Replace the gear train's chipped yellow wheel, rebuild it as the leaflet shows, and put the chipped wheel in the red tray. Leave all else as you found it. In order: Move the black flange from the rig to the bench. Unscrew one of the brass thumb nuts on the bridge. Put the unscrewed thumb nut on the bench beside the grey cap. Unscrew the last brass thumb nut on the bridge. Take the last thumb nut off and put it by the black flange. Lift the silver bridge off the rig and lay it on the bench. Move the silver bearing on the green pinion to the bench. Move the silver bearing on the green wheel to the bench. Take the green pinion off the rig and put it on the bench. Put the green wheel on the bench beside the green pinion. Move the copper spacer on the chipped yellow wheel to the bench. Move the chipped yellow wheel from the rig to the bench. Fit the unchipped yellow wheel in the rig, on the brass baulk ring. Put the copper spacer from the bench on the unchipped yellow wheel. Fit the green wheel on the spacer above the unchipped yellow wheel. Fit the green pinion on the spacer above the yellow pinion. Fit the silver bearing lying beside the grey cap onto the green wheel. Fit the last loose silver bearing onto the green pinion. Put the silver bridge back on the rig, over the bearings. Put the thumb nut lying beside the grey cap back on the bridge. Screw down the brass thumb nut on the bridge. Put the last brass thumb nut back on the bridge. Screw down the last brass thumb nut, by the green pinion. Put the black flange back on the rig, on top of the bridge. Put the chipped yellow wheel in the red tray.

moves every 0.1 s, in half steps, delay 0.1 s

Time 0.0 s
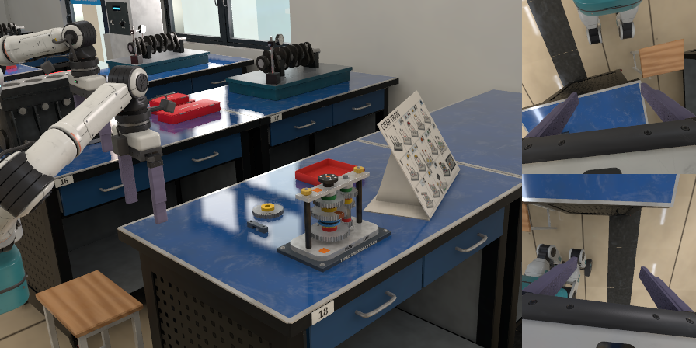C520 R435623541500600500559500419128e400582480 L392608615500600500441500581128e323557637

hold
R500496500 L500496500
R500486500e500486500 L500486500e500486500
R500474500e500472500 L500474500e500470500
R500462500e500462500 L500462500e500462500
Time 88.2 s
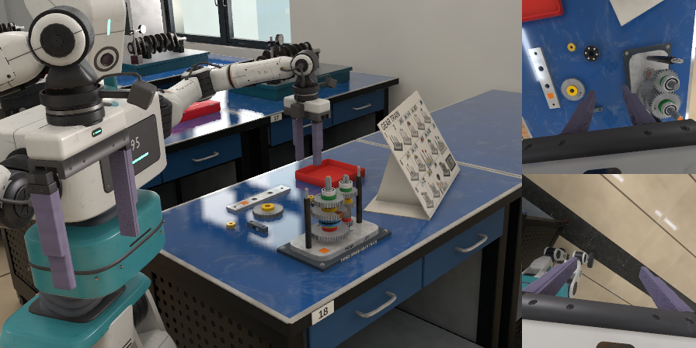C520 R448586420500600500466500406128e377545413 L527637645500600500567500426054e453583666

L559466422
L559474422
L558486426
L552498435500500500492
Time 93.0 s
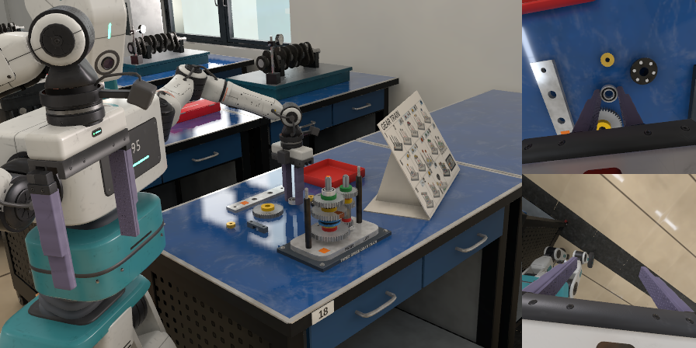C520 R448586419500600500466500406128e377545414 L515681677500600500567500426033e447583667

L500508500500500500521
hold
L500502500
hold
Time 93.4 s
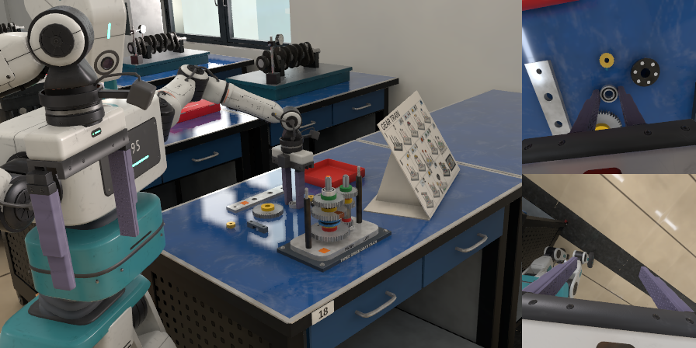C520 R448586419500600500466500406128e377545414 L515682676500600500567500426054e448583667

hold
hold
L500486500
L500470500
L501444496
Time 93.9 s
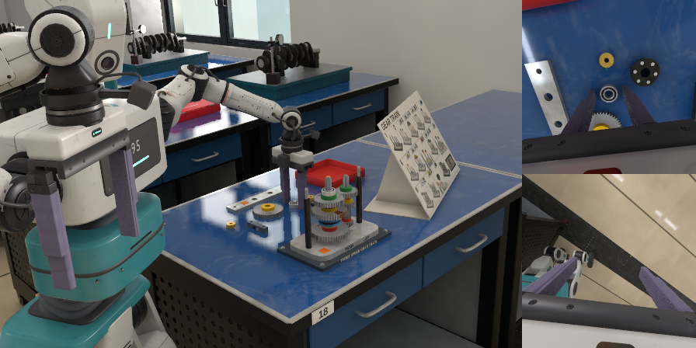C520 R448586420500600500466500406128e377545414 L515680676500600500567500426054e446582667

L502422488e477496503
L508414471
L513418447
L518426430
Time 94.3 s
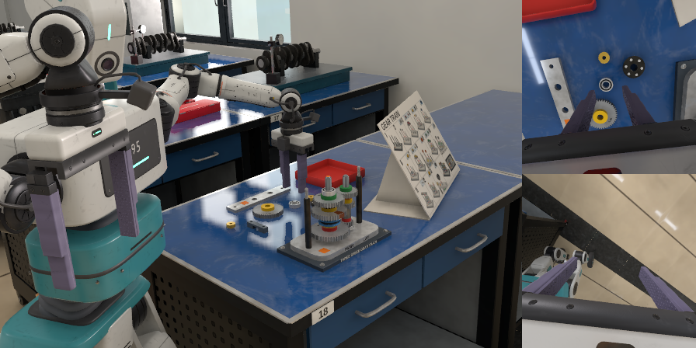C520 R447586420500600500466500406128e378546414 L516663672500600500567500426054e442581667

L522436421
L523440417
L523440415
L523440415
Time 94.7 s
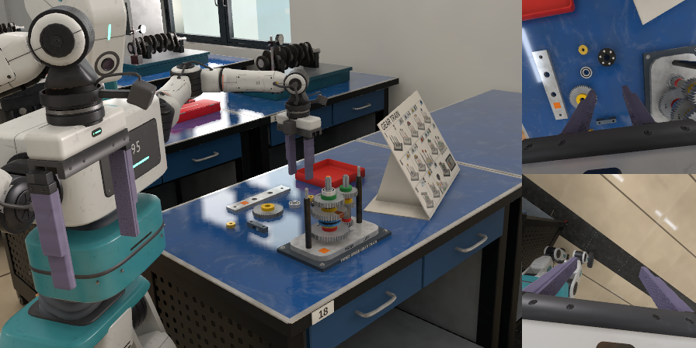C520 R448586419500600500466500406128e378546414 L521649654500600500567500426054e448582667

L523442415
L523442415
L524446413
L524456409
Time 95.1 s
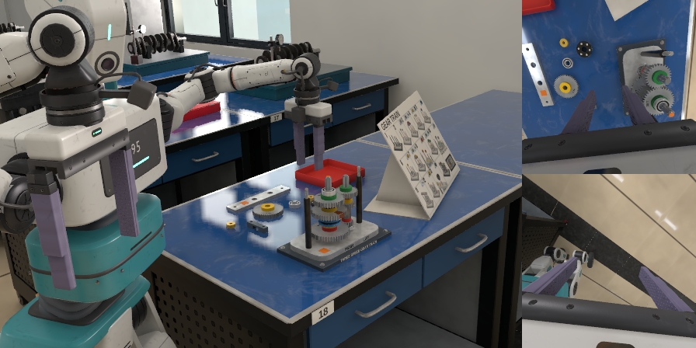C520 R448586420500600500466500406128e378546414 L527635635500600500567500426054e461586663

L525468405e572512466
Re498496500 L527482407e569504463
L524496413500498500492
L517516438
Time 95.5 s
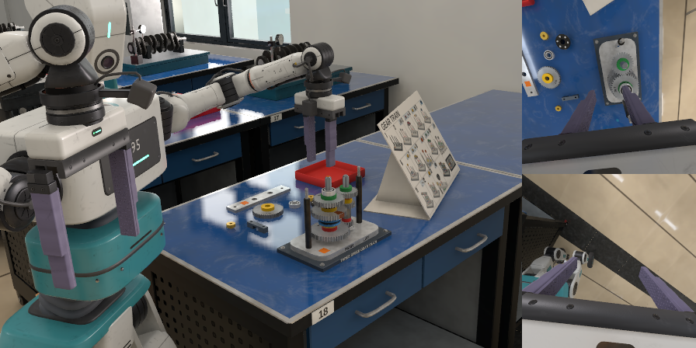C520 R448586419500600500466500406128e377545414 L532629617500600500567500426054e474587657

L509536465
L503556486
L500564498
L500552502
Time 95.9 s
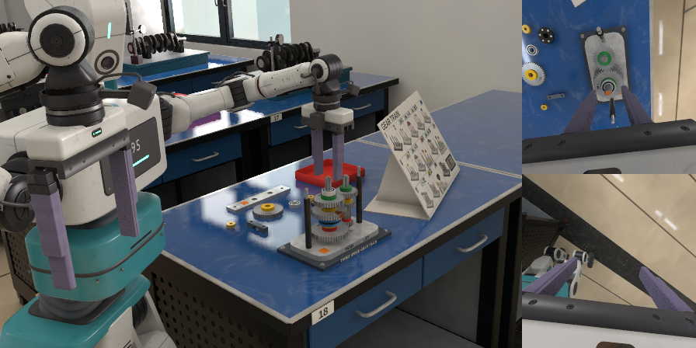C520 R448586419500600500466500406128e377545414 L535639608500600501568501427046e478590654

L500532500
L500518500
L502510500
hold
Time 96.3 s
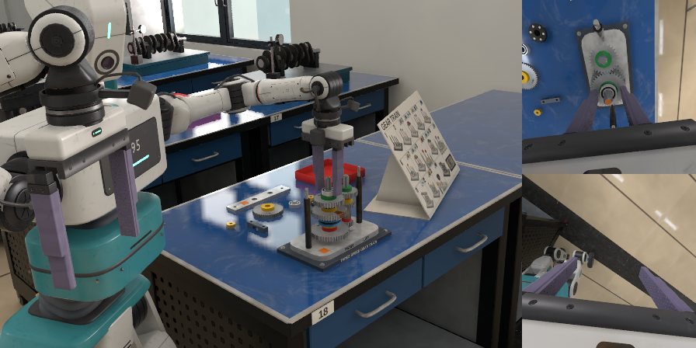C520 R448586419500600500466500406128e377545414 L535645608500600500568500427046e477591655

hold
L500500500500502500476
hold
hold
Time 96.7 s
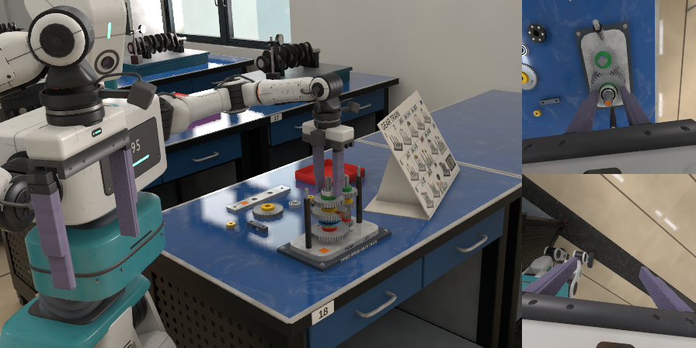C520 R448586419500600500466500406128e377545414 L535646608500600500567500426046e477591655

hold
hold
hold
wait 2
L500488498
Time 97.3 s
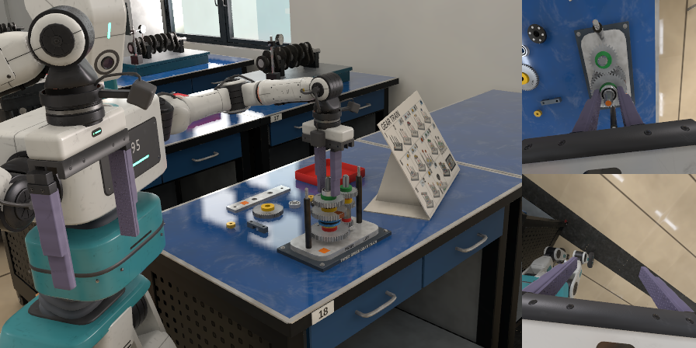C520 R448586420500600500466500406128e377545414 L535646608500600500567500426033e477591655

L500472498
L500450498
L498432500
L491434502
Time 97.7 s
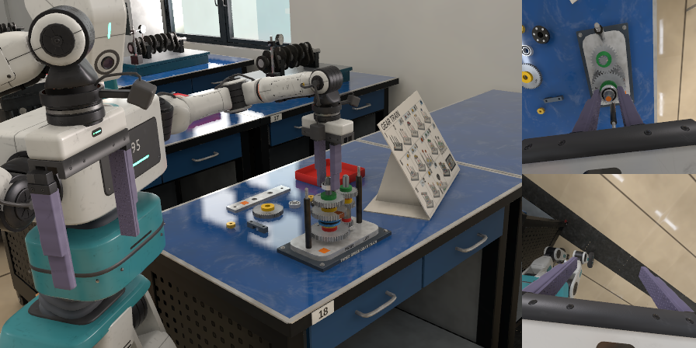C520 R448586420500600500466500406128e377545414 L535638608500600500567500426033e479590654

L482446507
L458470516
L434496525
L420520533
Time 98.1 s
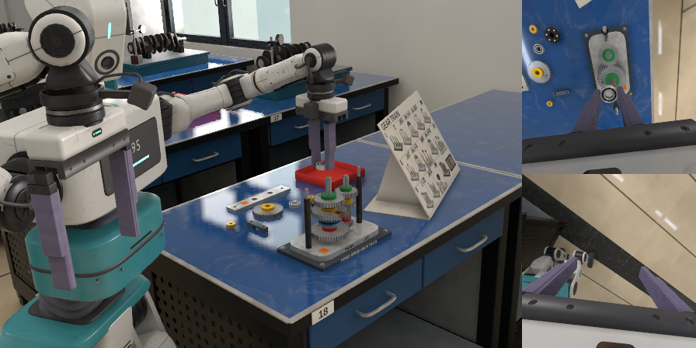C520 R448586419500600500466500406128e377545414 L528628611500600501567500426033e472587658

L418538532
L429558527
L440574523e421486529
L449582520
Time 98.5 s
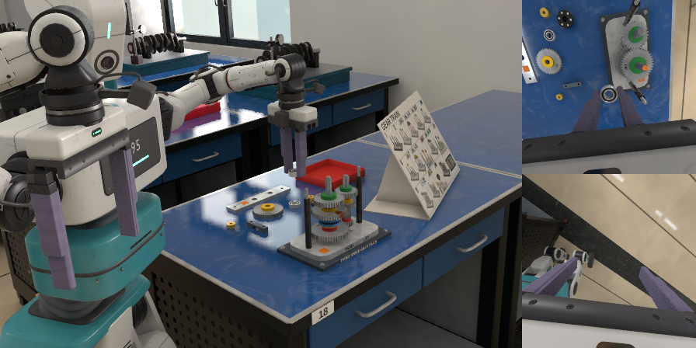C520 R447586419500600500466500406128e377545414 L511639617500600501567500426033e453584666

L453584519498500500500
L454588517
L458588516
L467590514
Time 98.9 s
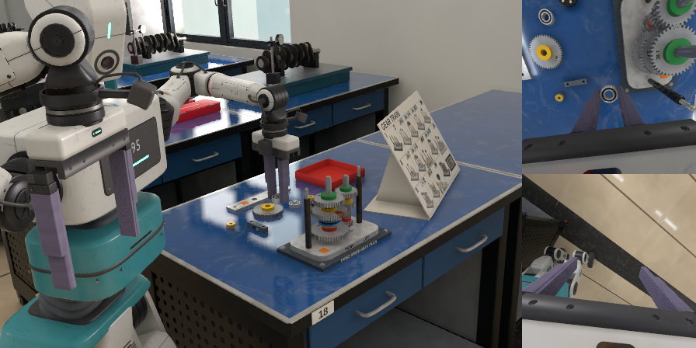C520 R447586419500600500466500406128e377545414 L501658621500600500567500426033e442580667

L478590510
L489580504
L498562502
L500542500
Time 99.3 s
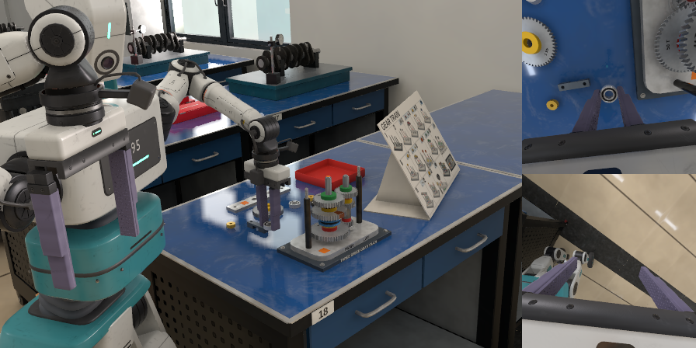C520 R448586420500600500466500406128e377545414 L496677622500600500567500426033e445579667

L500524500
L500512500
L500508500500498500521
hold
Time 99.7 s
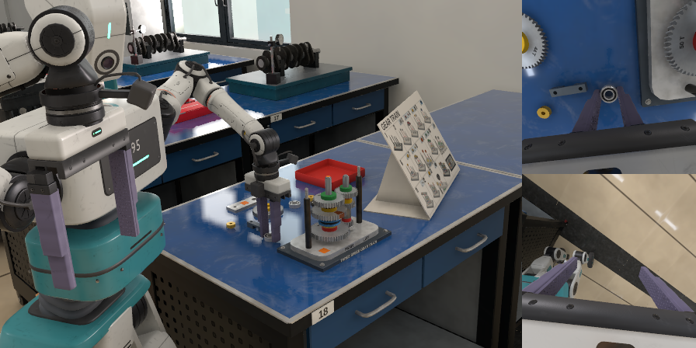C520 R448586419500600500466500406128e377545414 L496682622500600500568500426033e446580667

L500502500500500500500
hold
hold
hold
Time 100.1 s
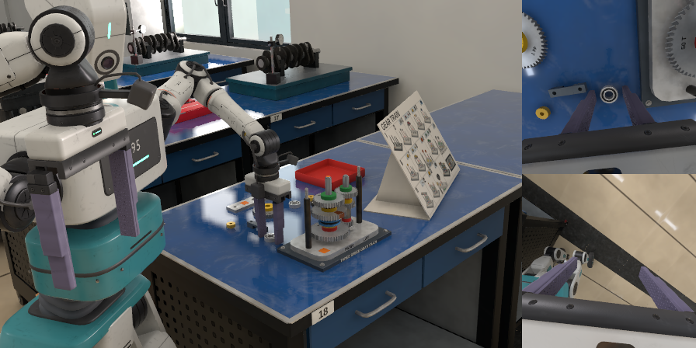C520 R448586419500600500466500406128e377545414 L496682622500600500568500426054e447580667

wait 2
L500486500e489506502
L500468500
L502442500
L508420500
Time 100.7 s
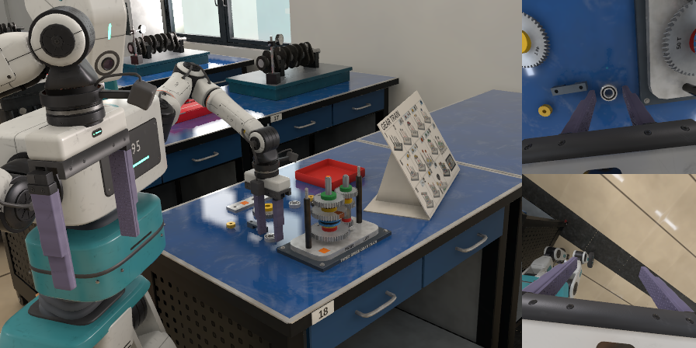C520 R448586420500600500466500406128e377545414 L496677622500600500568500427054e443580667

L521410498
L537406497
L550408496
L558412493
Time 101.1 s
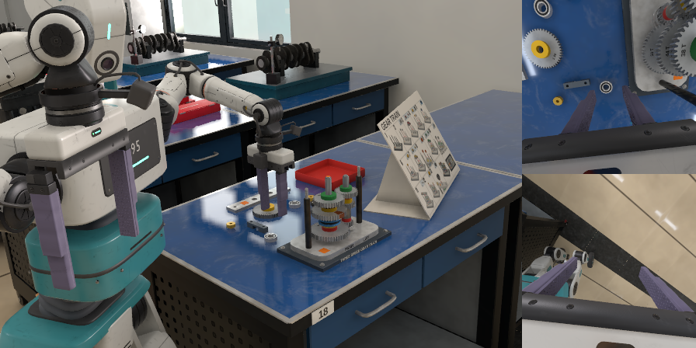C520 R447586419500600500466500406128e377545414 L502657622501600500568499427054e444581667

L564414495
L566414495
L573422494
L581434492
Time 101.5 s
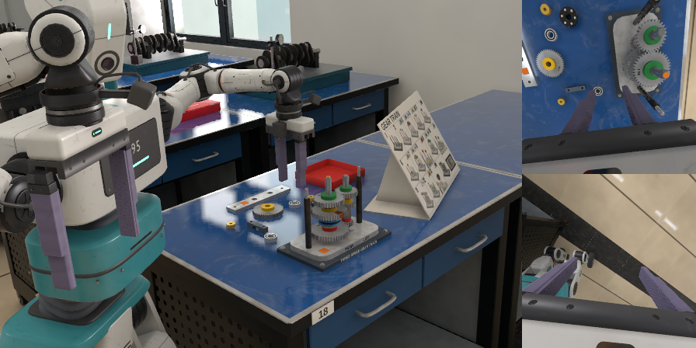C520 R448586419500600500466500406128e377545414 L516638621500600500568500426054e459585664

L593456492
L602476492502500500490e591514453
L598492491e579506453
L585506493
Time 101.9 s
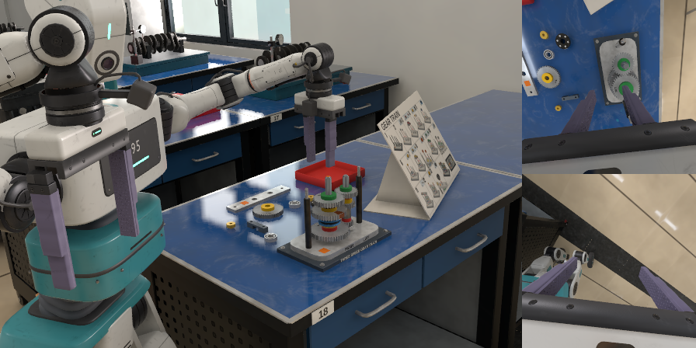C520 R448586420500600500466500406128e377545414 L534629620499600499568500426054e474588657

L556528495
L527550497
L510566500
L504568501
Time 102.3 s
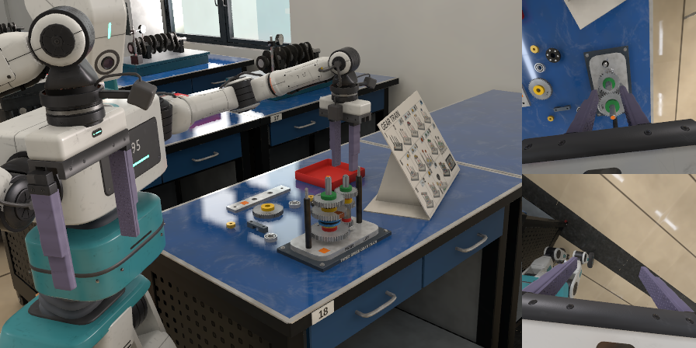C520 R448586419500600500466500406128e377545414 L547637619499600500568501426044e482591651

L500554500
L500536500
L500518500
L500510500
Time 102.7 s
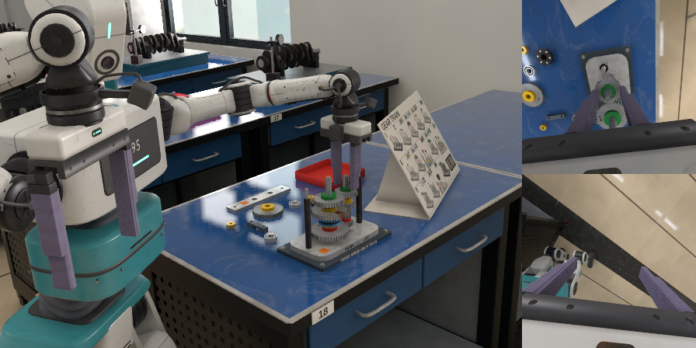C520 R448586419500600500466500406128e377545414 L547647619500600500568501426044e481592652

hold
hold
L500500500500500500476
hold
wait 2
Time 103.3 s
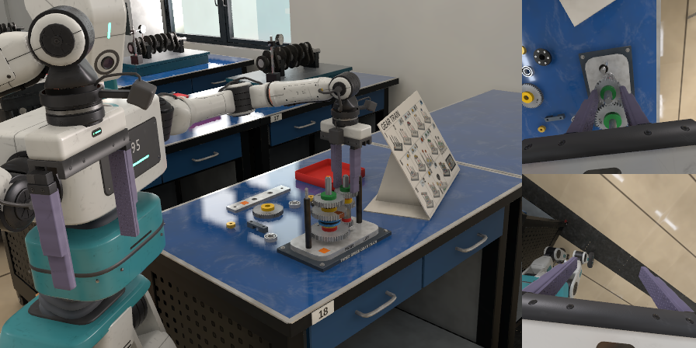C520 R448586419500600500466500406128e377545414 L547648619500600500568500426044e481592652

hold
hold
hold
hold
L500486500
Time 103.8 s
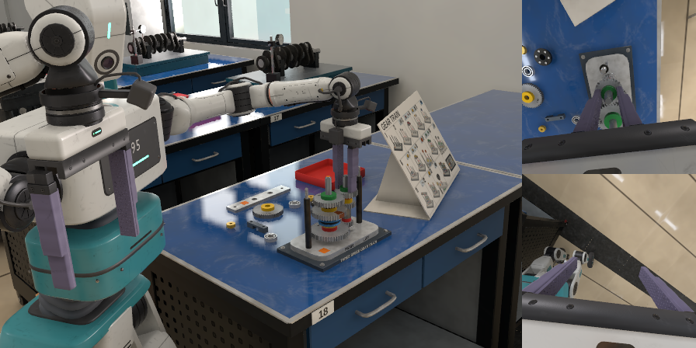C520 R448586420500600500466500406128e377545414 L547648619500600500568501426031e481592652

L500470500
L500446498
L500428498
L500420500
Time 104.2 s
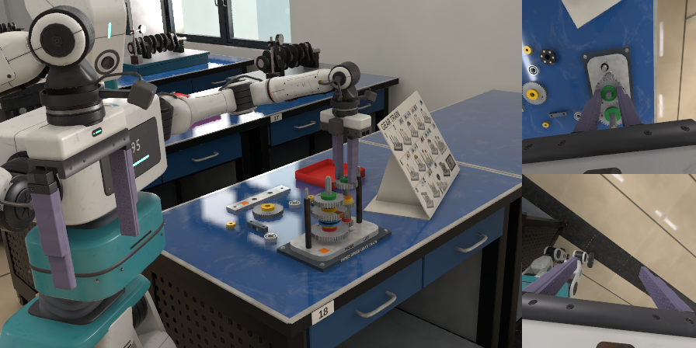C520 R448586420500600500466500406128e377545414 L547638619500600501568501426031e482591651

L497424504
L488444520
L474468538
L460498559
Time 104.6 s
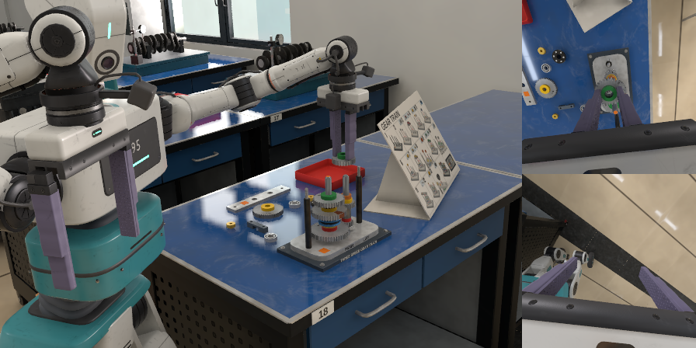C520 R448586419500600500466500406128e377545414 L545626622500600500568500426031e483588650

L453524572
L454550568
L460570557500500500500
L468582547
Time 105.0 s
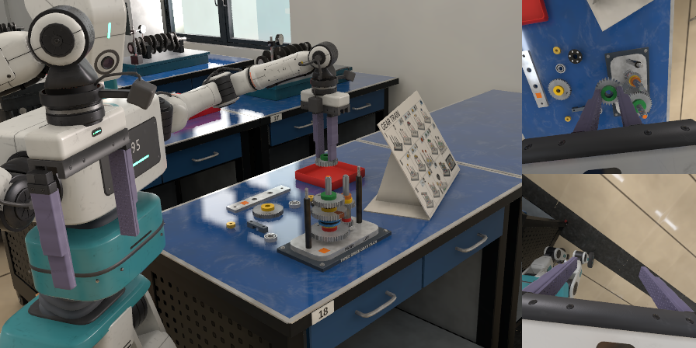C520 R448586420500600500466500406128e377545414 L534636638500600500568500426031e465586662

L471586541
L474588540
L476590536
L480594529e480500508
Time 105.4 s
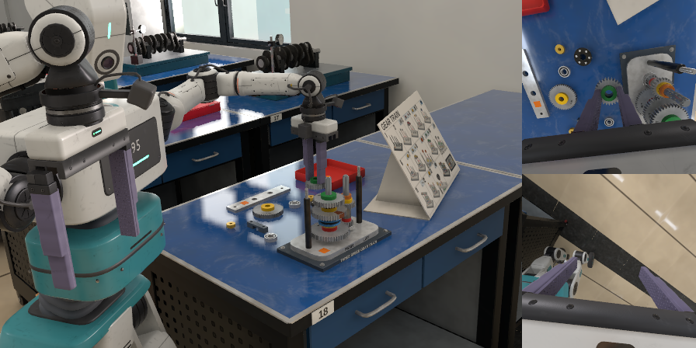C520 R448586420500600500466500406128e377545414 L528656647500600500568500426031e455584665

L485594522
L494580511
L497566504
L500544500
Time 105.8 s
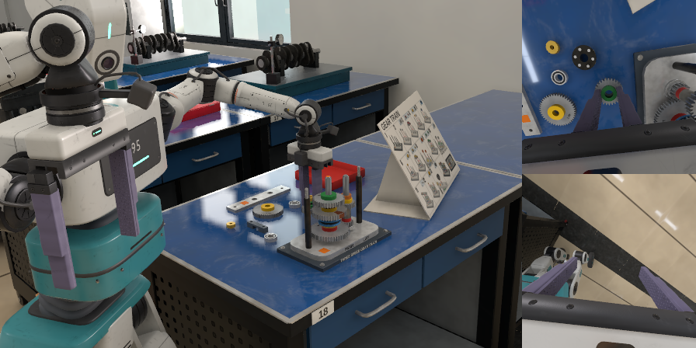C520 R448586420500600500466500406128e377545414 L526675650500600500568500426031e456585665

L500526498
L500512500
L500506500500500500523
L500502500
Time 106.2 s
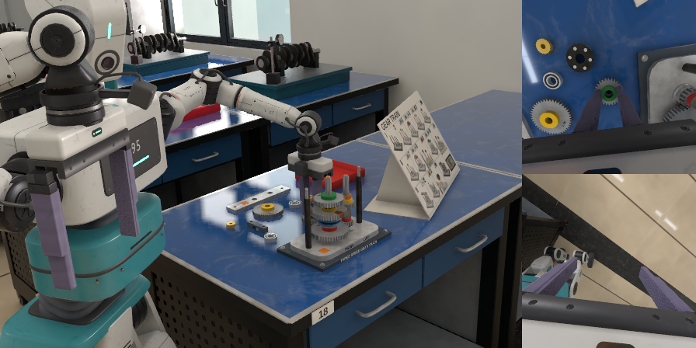C520 R448586420500600500466500406128e377545414 L526679649500600500568500426031e457586665

hold
hold
hold
hold
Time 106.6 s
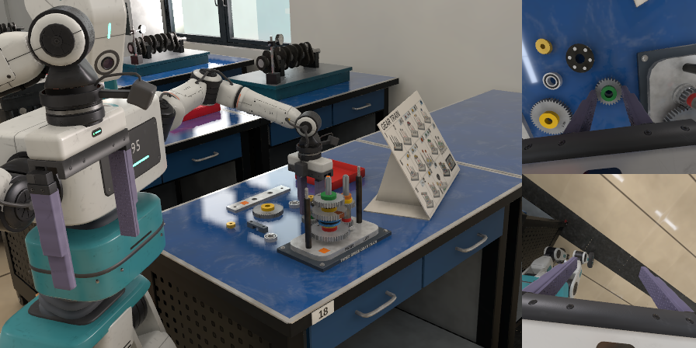C520 R448586419500600500466500406128e377545414 L526679649500600500568500426054e457586665

hold
hold
L500490500
L500474500
L500450498
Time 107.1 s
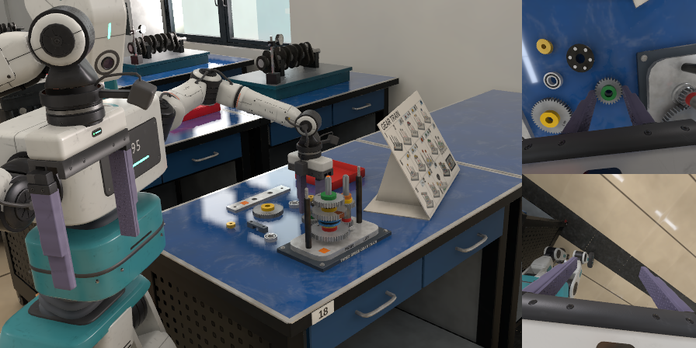C520 R448586420500600500466500406128e377545414 L526677649500600500568500426054e456585665

L502428492500500500507
L502416478
L504410468
L508412459
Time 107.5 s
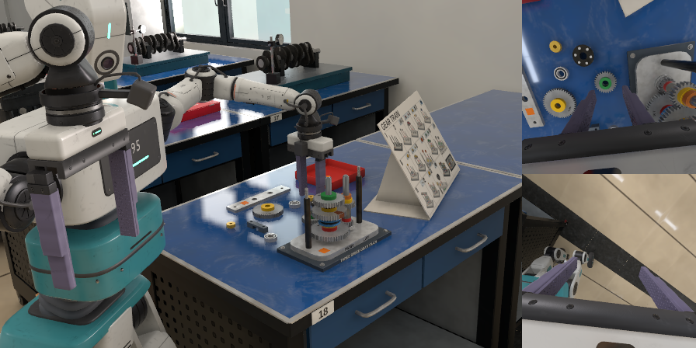C520 R448586419500600500466500406128e377545414 L527659645500600500568500426061e454584665

L510414451
L510416449
L509418447
L510426439
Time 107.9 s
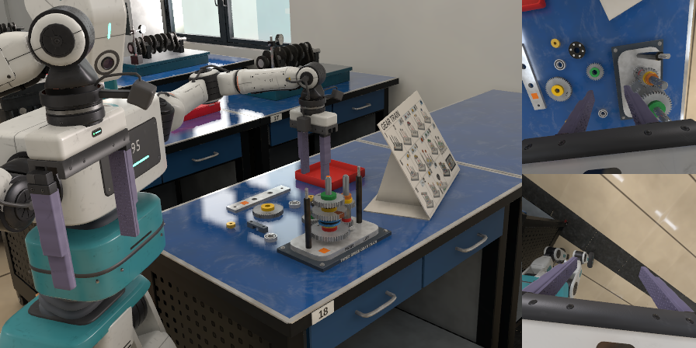C520 R448586419500600500466500406128e377545414 L529640634500600500568500426061e461586663

L514438429
L517458418
Re500500500 L518478412500500500491e562506464
L516498422
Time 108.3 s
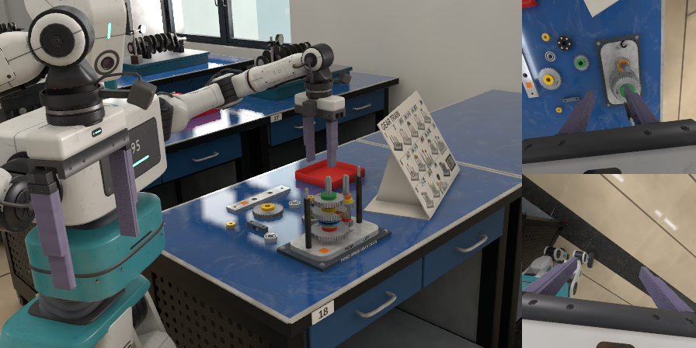C520 R448586419500600500466500406128e377545414 L533630617500600501568500426061e474588657

L510514441
L505538466
L502556488
L502562498
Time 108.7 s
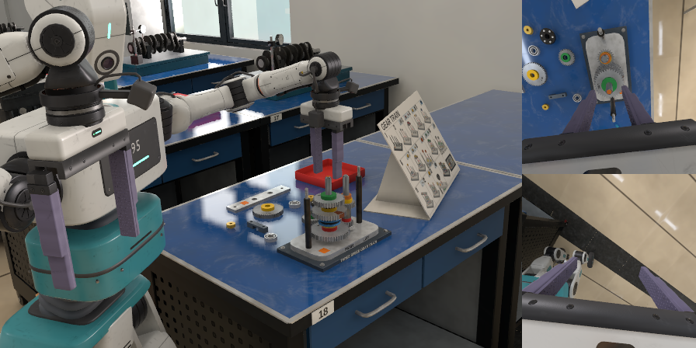C520 R448586419500600500466500406128e377545414 L534635608500600501568500426052e479589653

L500560500
L500546500
L500528500
L500514500
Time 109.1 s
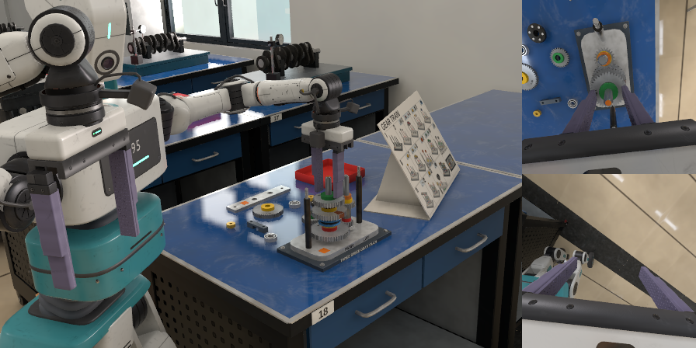C520 R448586419500600500466500406128e377545414 L535647608500600500568500426052e477591655

L500508500
hold
hold
L500500500500500500476
hold
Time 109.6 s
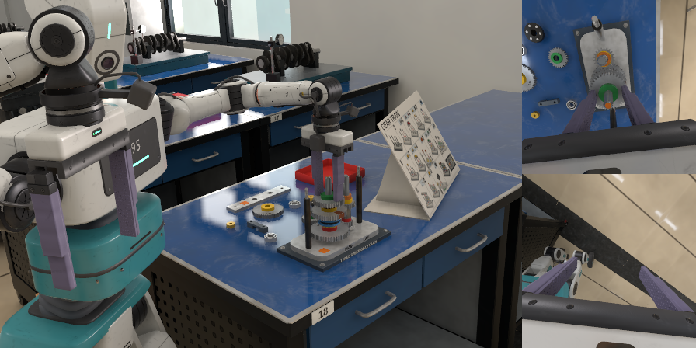C520 R448586419500600500466500406128e377545414 L535648608500600500568500426052e477591655

hold
hold
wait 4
L500488500
L500472500
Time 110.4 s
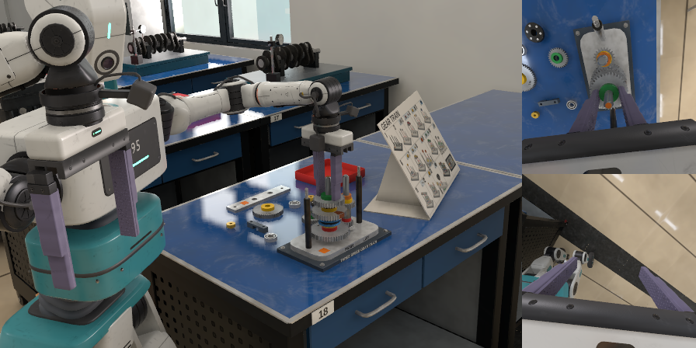C520 R448586420500600500466500406128e377545414 L534648608500600500568500426039e477591655

L500444500
L500422500
L500416500
L497422504
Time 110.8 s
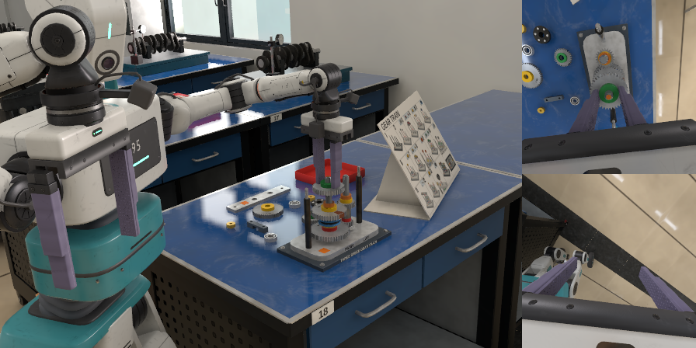C520 R448586420500600500466500406128e377545414 L534635608500600500568500426039e479590653

L484444517
L471468533
L455496552
L442522564
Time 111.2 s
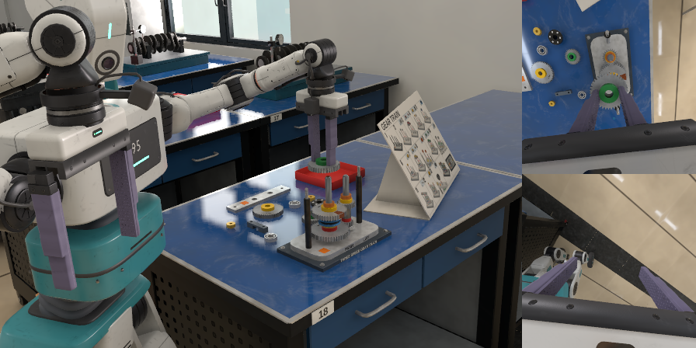C520 R448586419500600500466500406128e377545414 L531626612501600500568500426039e477588655

L445550560
L455570552
L463580543
L466584538e442488517
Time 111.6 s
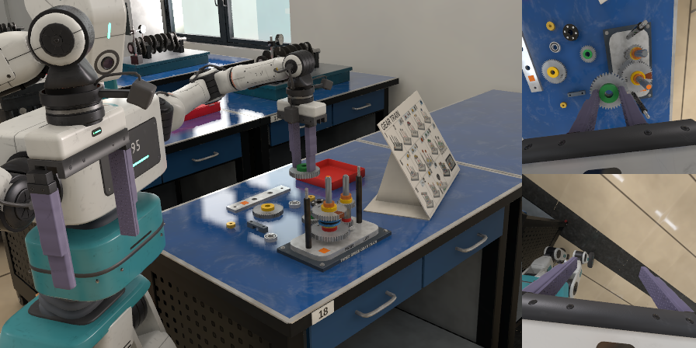C520 R448586420500600500466500406128e377545414 L519636625501600500568500426039e457584664

L469588534
L471588531
L476592526
L484590519
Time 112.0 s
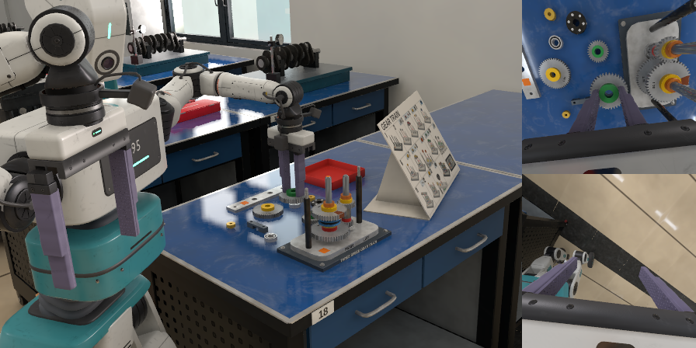C520 R448586420500600500466500406128e377545414 L512659633500600500568500426039e445581667

L492580511500500500500
L498564502
L498542500
L500522500
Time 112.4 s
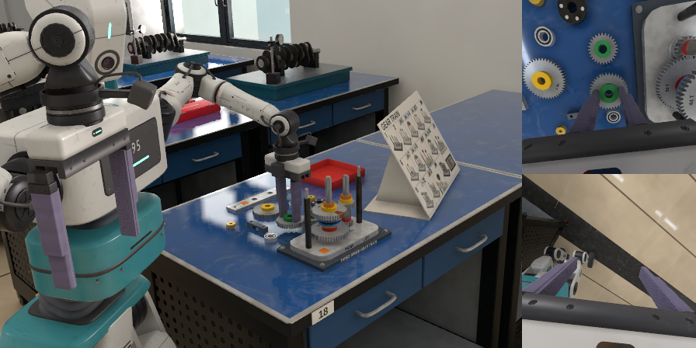C520 R448586420500600500466500406128e377545414 L510677635500600500568500426039e448581667

L500510500
L500506500500500500522
hold
hold
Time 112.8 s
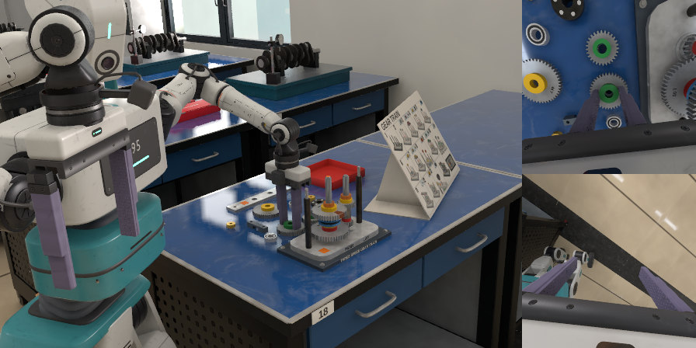C520 R448586419500600500466500406128e377545414 L510679635500600500568500426039e449581666

hold
hold
hold
hold
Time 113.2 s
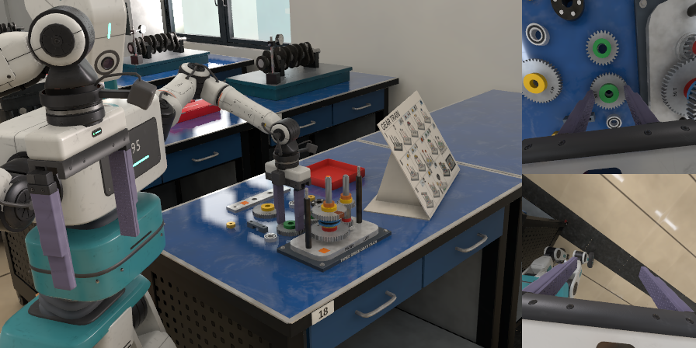C520 R448586419500600500466500406128e377545414 L510679635500600500568500426061e449581666

hold
L500490500
L500474498
L503448496
L505426495500500500486e481502504
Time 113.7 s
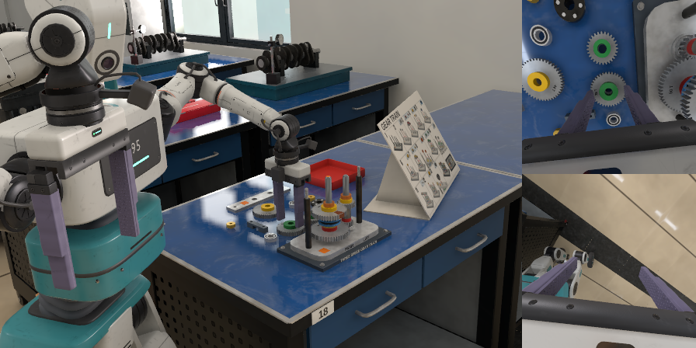C520 R448586420500600500466500406128e377545414 L510673635501600500568500426061e447580667

L511412486
L519408477
L526408471
L531410466
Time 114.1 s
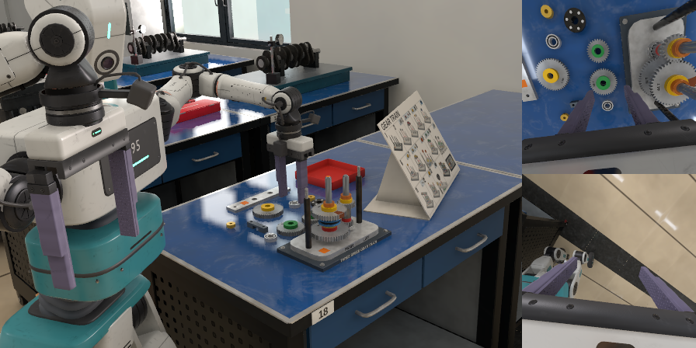C520 R448586419500600500466500406128e377545414 L514653630501600500568499426047e448582667

L532410464
L533414460500500502500
L542426451
L551442441
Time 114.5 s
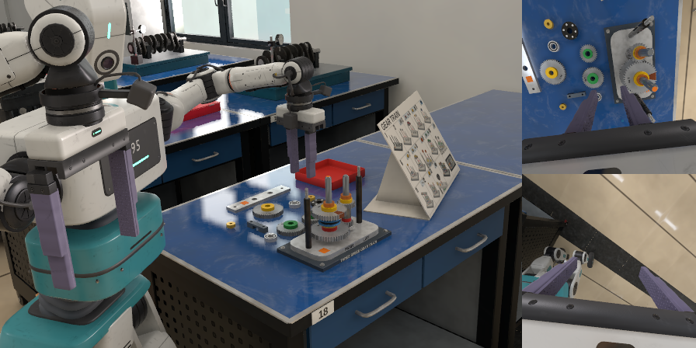C520 R447586420500600500466500406128e377545414 L521636623500600500568500426047e457585664

L556466436
L555490438500500500492
L540516455
L521536476
